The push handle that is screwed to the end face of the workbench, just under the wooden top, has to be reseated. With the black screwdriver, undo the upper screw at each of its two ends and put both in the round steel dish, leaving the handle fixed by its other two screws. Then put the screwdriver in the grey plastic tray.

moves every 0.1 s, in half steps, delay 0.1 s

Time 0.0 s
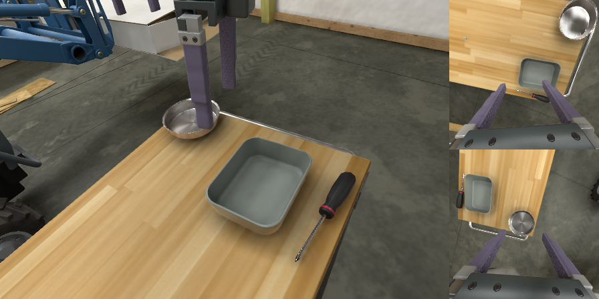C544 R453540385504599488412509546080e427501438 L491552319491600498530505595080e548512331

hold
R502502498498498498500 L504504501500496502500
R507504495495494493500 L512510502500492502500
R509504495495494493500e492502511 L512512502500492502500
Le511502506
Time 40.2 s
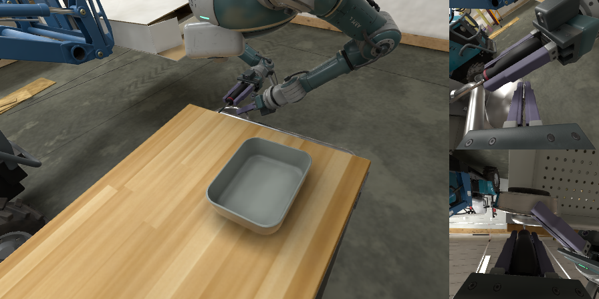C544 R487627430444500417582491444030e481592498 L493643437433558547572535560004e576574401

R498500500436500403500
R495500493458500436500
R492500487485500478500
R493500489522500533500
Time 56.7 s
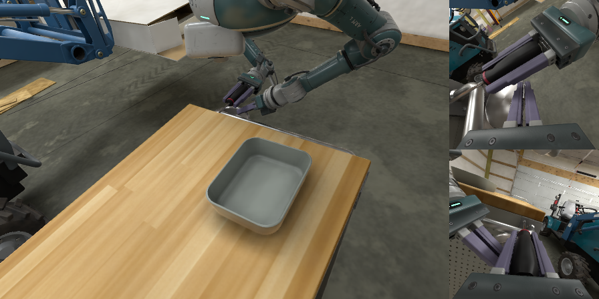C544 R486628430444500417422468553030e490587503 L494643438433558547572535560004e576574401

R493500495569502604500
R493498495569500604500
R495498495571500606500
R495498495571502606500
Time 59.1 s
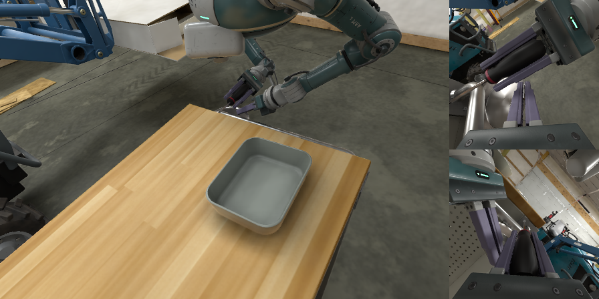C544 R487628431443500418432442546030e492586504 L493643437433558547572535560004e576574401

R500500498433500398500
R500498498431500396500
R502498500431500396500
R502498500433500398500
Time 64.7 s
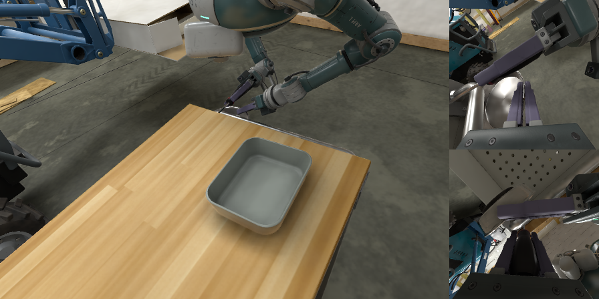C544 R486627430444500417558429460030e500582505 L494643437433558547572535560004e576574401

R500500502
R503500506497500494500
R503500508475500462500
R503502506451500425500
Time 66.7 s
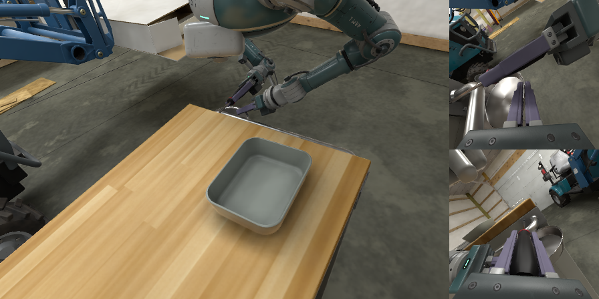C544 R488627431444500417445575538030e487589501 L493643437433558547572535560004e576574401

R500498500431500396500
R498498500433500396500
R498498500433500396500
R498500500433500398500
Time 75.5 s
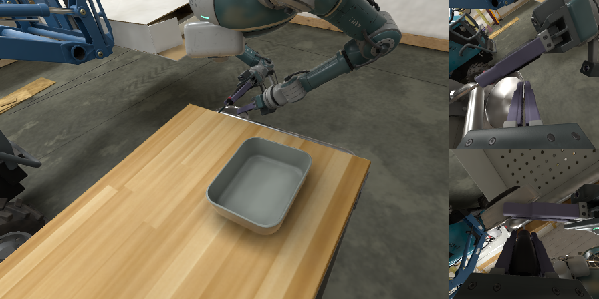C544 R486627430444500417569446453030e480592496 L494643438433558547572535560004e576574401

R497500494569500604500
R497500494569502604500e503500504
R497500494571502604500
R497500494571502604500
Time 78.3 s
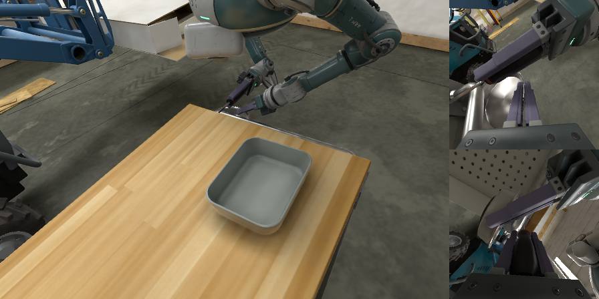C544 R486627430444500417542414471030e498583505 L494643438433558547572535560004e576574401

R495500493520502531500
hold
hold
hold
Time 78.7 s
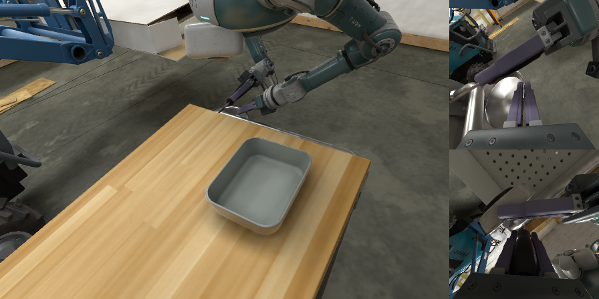C544 R487627430444500417558428461030e500582505 L494643438433558547572535560004e576574401

R500500502
R503500506497500496500
R503500506477500463500
R503502504451500425500
R500502502436500403500
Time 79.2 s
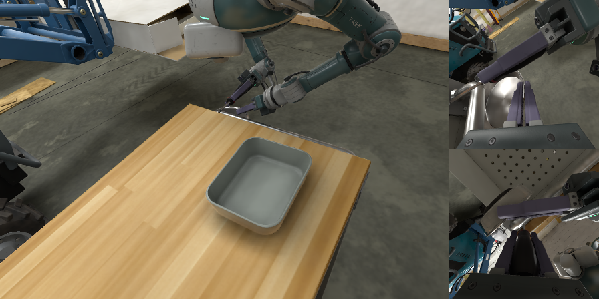C544 R487627431444500417552422465030e500582506 L493643437433558547572535560004e576574401

R500502500433500398500
R500502500431500398500
R500500500433500398500
R500500500433500398500
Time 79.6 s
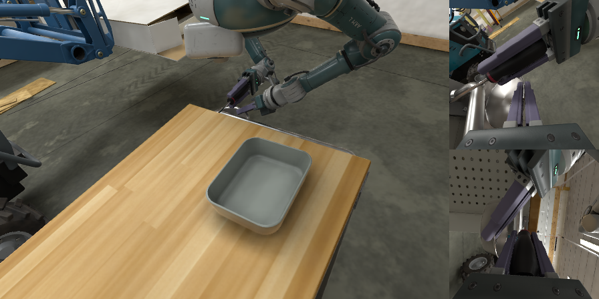C544 R487628431443500418489401507030e496584505 L493643437433558547572535560004e576574401

R500500500433500398500
R502502498431500398500
R502500498431500398500
R502500498431500396500
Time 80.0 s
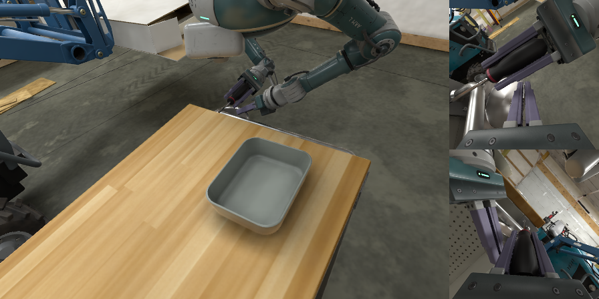C544 R487628431444500417433442546030e492586504 L493643437433558547572535560004e576574401

R500500500433500396500
R500498500433500396500
R500498498433500398500
R500498498431500398500
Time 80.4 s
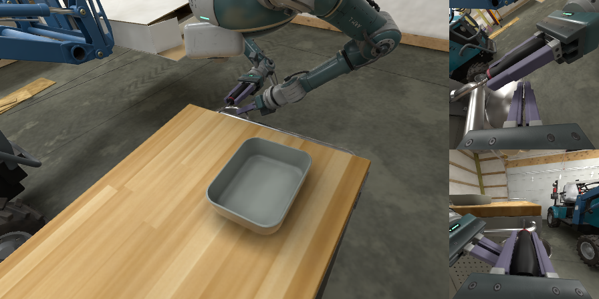C544 R487628431444500417420522555030e489588503 L493643437433558547572535560004e576574401

R500500498431500398500
R500498500431500396500
R502498500433500396500
R500498500433500396500
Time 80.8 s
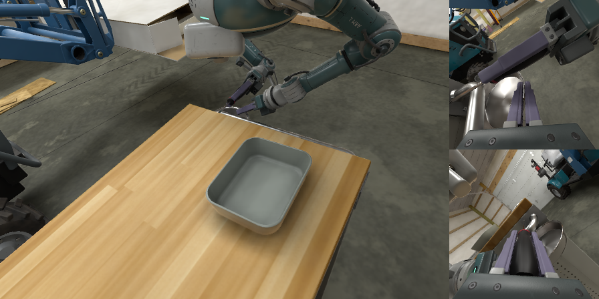C544 R488627431444500417459587528030e487589501 L493643437433558547572535560004e576574401

R500498500433500396500
R498498500433500398500
R500500502433500398500
R498500500433500398500
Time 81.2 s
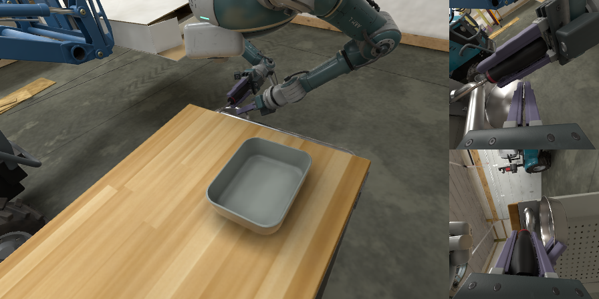C544 R488627431444500417526595483030e484590500 L493643437433558547572535560004e576574401

R500500500431500396500
R498498500431500396500
R500500502433500396500
R498500502433500396500
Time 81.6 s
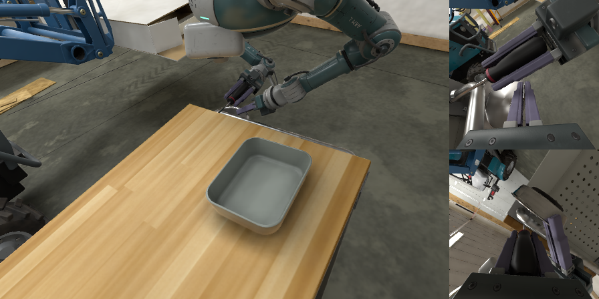C544 R487627431444500417575541448030e483591499 L493643437433558547572535560004e576574401

R498500502431500396500
R498500500431500396500
R498502498436500403500
R497500494458500436500
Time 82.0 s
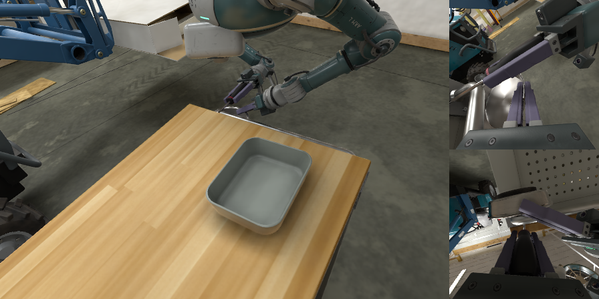C544 R487627431444500417576460448030e481592497 L493643437433558547572535560004e576574401

R491500489485500478500
R493500489522500533500
R495500493550500575500
R497500494566502598500
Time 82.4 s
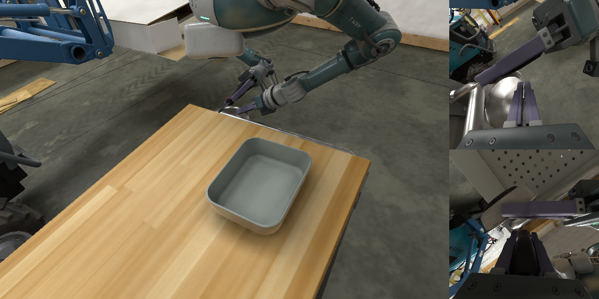C544 R487627430444500417566439456030e480593497 L494643438433558547572535560004e576574401

R497500494569502604500
R497500494569500604500
R497500494571500604500e504498503
R497500494571500604500
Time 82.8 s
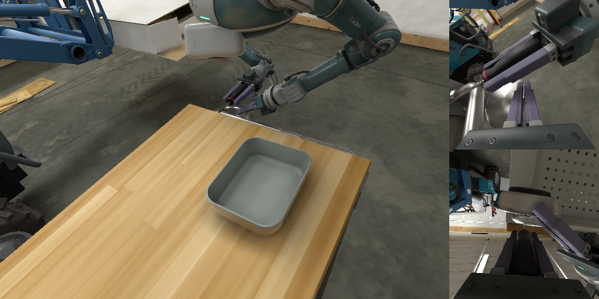C544 R487627430444500417582514444030e482592498 L494643437433558547572535560004e576574401

R497502494571502606500
R497502494569500606500
R497502494569500604500
R495502493569500604500
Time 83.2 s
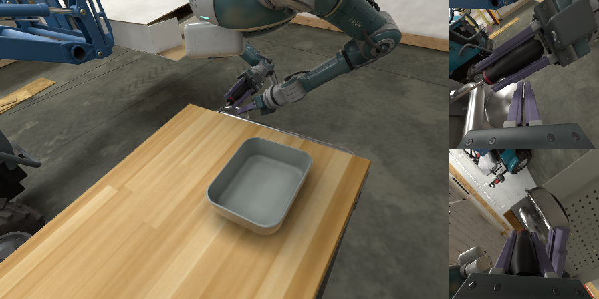C544 R487627430444500417546583468030e483591499 L494643437433558547572535560004e576574401

R497502494571502604500
R495502493571502606500
R495502493571502604500
R495502495571500606500
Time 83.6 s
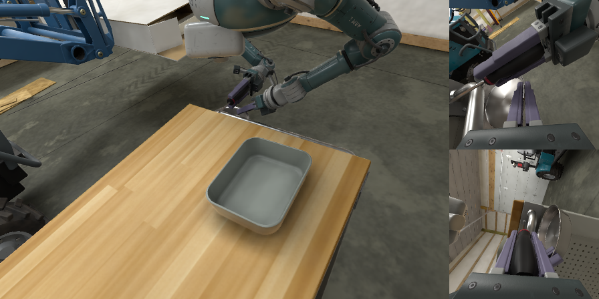C544 R487627430443500418481597513030e486590500 L494643438433558547572535560004e576574401

R495502495569500604500
R495502495571500606500
R495502495569502604500
R495502495571502606500
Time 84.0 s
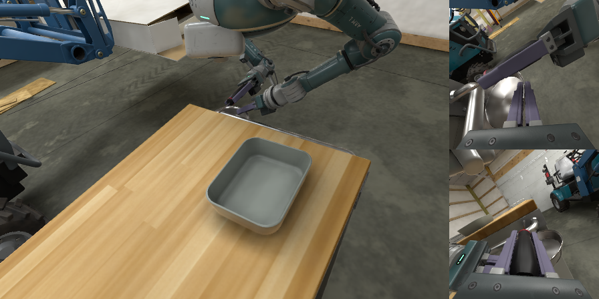C544 R487627430444500417428549549030e488589502 L494643438433558547572535560004e576574401

R493502495571500606500
R493500495571500604500
R493500495571500604500
R495500495569502606500
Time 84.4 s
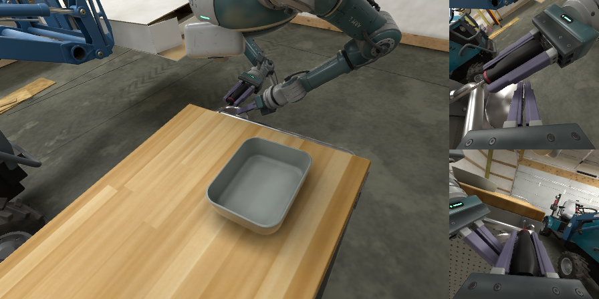C544 R487628430444500417422468553030e491587503 L494643438433558547572535560004e576574401

R495500495569502604500
R495500495569502604500
R493500495571500606500
R493500495571500606500
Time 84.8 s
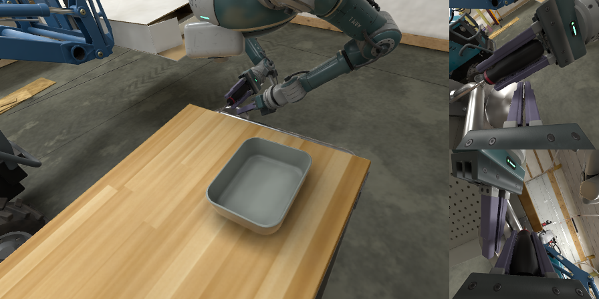C544 R487627430443500417467408523030e494585504 L494643438433558547572535560004e576574401

R495498495571502604500
R495498493571502606500
R495500493565502600500
R495500493546500567500
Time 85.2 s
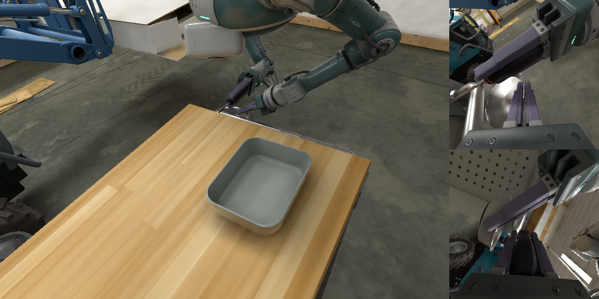C544 R487627431444500417534409477030e498583505 L494643438433558547572535560004e576574401

hold
R495500493505500507500
hold
hold
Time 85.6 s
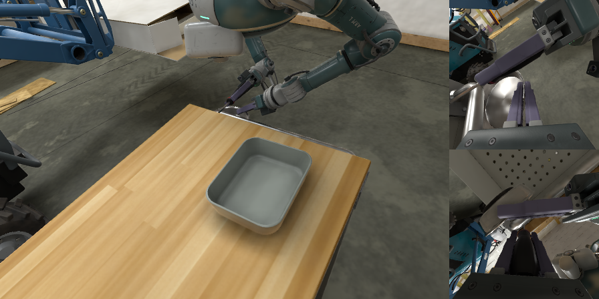C544 R487627431444500417558428461030e500582505 L494643438433558547572535560004e576574401

hold
R500500500
R503500506497500496500
R503500506477500463500
R503502506451500425500
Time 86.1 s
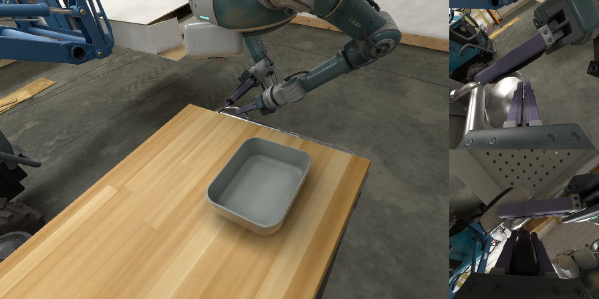C544 R487627431444500417557428461030e500582505 L493643437433558547572535560004e576574401

R500502502436500403500
R500502500433500398500
R500502500433500398500
R502502500431500396500
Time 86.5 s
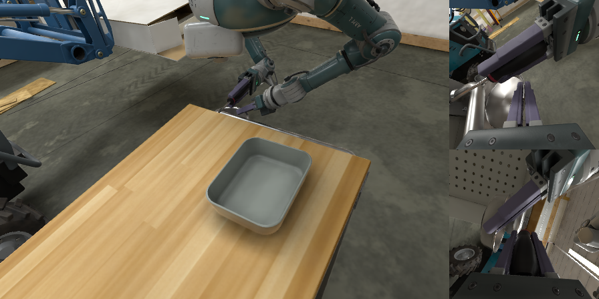C544 R487627432444500417507400495030e497584505 L493643437433558547572535560004e576574401

R500500500431500396500
R500500498433500398500
R500500498433500398500
R502502498433500398500
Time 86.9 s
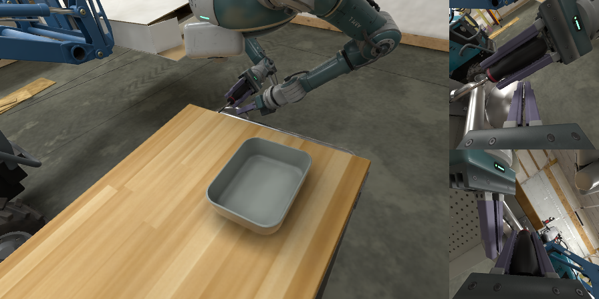C544 R487628431444500417443427538030e493586504 L493643437433558547572535560004e576574401

R502500500433500398500
R500500500433500398500
R500498500433502398500
R502498498433500396500
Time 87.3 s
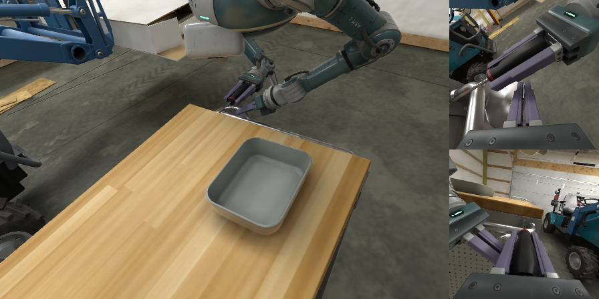C544 R488628431444500417417501556030e490588503 L493643437433558547572535560004e576574401

R502498498431500396500
R500500500431500396500
R500498500431502396500
R500498498433500396500
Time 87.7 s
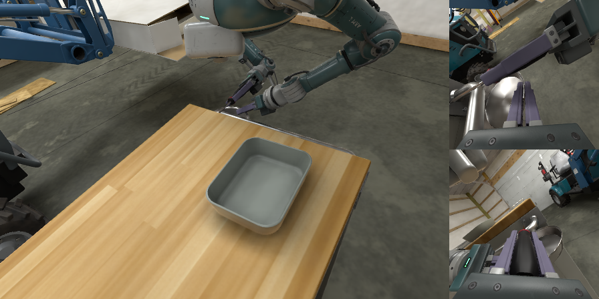C544 R488628431444500417445575538030e487589502 L493643437433558547572535560004e576574401

R500498500433500398500
R498498500431500398500
R500498500431500398500
R500498500431500396500
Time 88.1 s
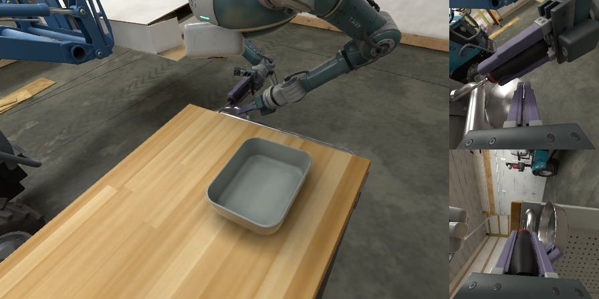C544 R488627431444500417508599494030e485590500 L493643437433558547572535560004e576574401

R500500500433500396500
R498500502433500396500
R498500500433500396500
R498500502431500396500
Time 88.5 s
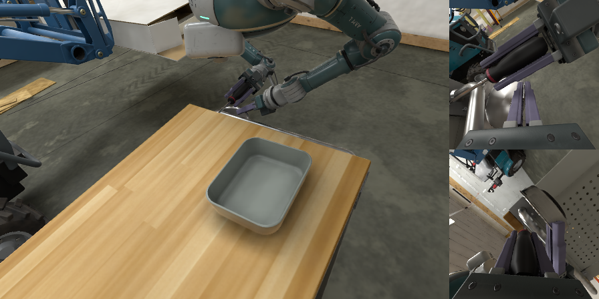C544 R488627431443500418567559454030e483591499 L493643437433558547572535560004e576574401

R498500500431500398500
R500500500433500398500
R500500500433500398500
R498500500436500403500
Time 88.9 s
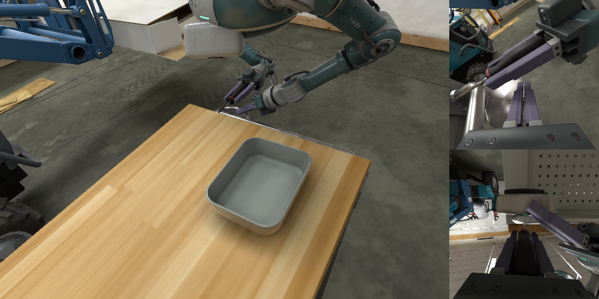C544 R487627431443500417581480445030e481592497 L493643437433558547572535560004e576574401

R495502495456500436500
R491502489485500478500
R493500489520500531500
R495498493547500571500
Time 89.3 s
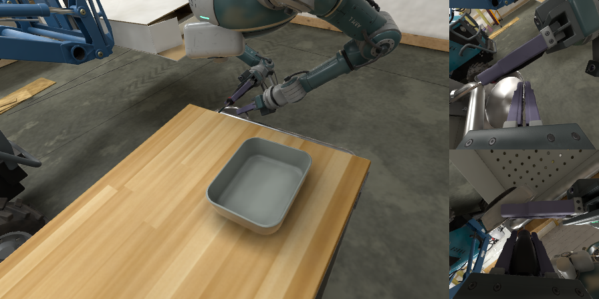C544 R487627431444500417561433459030e480593496 L493643437433558547572535560004e576574401

R497498494562500593500
R497500494566502598500
R497500494565502600500
R497500494567502602500e504498503
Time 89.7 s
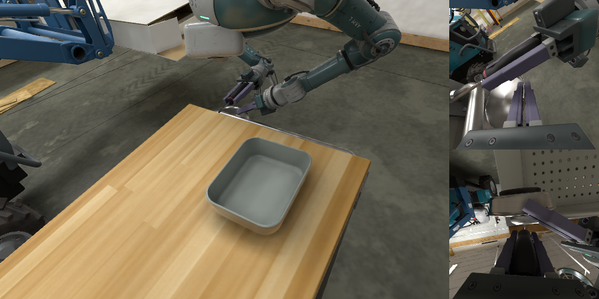C544 R487627431444500417582489444030e481592498 L494643438433558547572535560004e576574401

R497500494567500600500
R497500494567500600500
R497502494567500600500
R497502494567502600500
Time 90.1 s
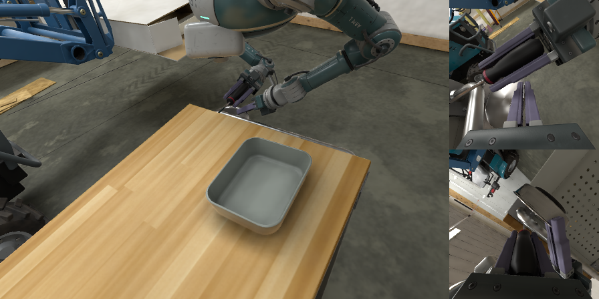C544 R487627430444500417564564457030e482591499 L494643438433558547572535560004e576574401

R497502494565502600500
R497502494567502600500
R495502493567500600500
R495502493567500600500
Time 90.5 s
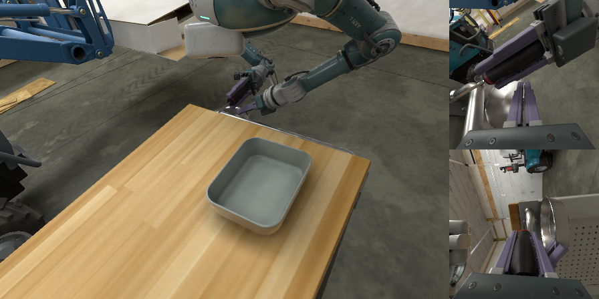C544 R487627430444500417507600495030e485590500 L494643438433558547572535560004e576574401

R495502495567500600500
R495502493567502600500
R495502495567502600500
R495502495565500600500
